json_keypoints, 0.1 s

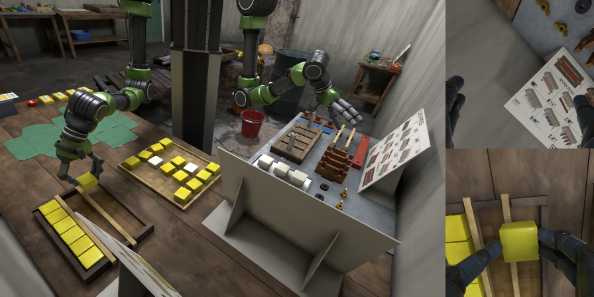R 523 -326 93, -1 1 -100, -76 65 2, 41, tips 0 -29 145, 12 29 146, -12 29 147. L 416 547 287, 61 56 -56, -77 25 -59, 126, tips 0 75 145, 12 -74 147, -12 -74 147. Base. Camera 1061 21 622, -80 12 -58, 7 99 11
{"right": {"points": [524.3, -326.6, 212.9, 546.0, -345.3, 92.4, 499.4, -305.8, 93.4], "thumb": [0.0, -29.2, 145.1], "index": [11.5, 28.8, 146.5], "middle": [-11.5, 29.1, 146.5]}, "left": {"points": [342.6, 480.3, 354.5, 359.5, 565.8, 244.3, 472.0, 529.2, 330.0], "thumb": [0.0, 75.2, 145.4], "index": [11.5, -74.0, 146.5], "middle": [-11.5, -74.0, 146.6]}, "base": [0.0, 0.0, 0.000]}

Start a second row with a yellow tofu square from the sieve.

{"right": {"points": [552.2, -363.6, 209.7, 568.9, -378.4, 89.5, 533.6, -348.3, 89.8], "thumb": [0.0, -23.1, 143.8], "index": [11.5, 23.7, 145.4], "middle": [-11.5, 24.1, 145.5]}, "left": {"points": [342.7, 480.1, 354.4, 359.5, 565.6, 244.3, 472.1, 529.0, 329.9], "index": [11.5, -74.1, 146.5], "middle": [-11.5, -74.1, 146.5]}, "base": [-0.1, -0.1, 0.000]}
